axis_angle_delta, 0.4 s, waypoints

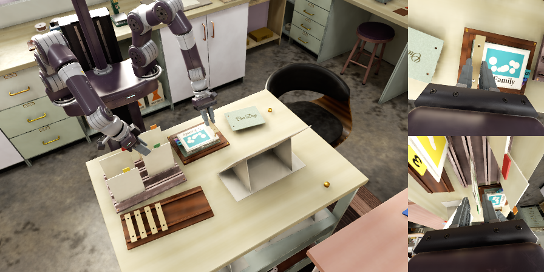R 499 37 188, 2 45 -89, -100 -6 -5, 28. L 385 354 85, 43 3 -90, 6 -100 0, 19. Base. Camera 1259 -17 1011, -64 25 -73, 41 91 -6

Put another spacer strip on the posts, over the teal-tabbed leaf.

right position: 0.1 0.0 -1.1
left position: 0.0 0.0 -0.9; gripper: 0.0
base: 0.0 0.0 0.0
